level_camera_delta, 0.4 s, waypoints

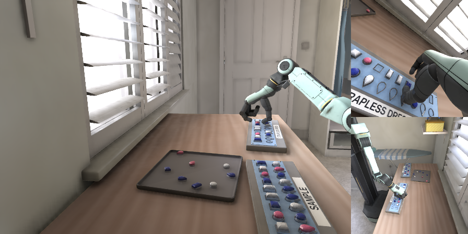R 342 286 1104, 0 100 0, -95 0 33, 25, tips 21 20 136, 24 77 130, 8 52 90, -14 49 80. Base. Camera 333, -1 22 97, 100 3 0

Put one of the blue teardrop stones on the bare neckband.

R441495373500449500486t501515493i500500500m500500500r500500501
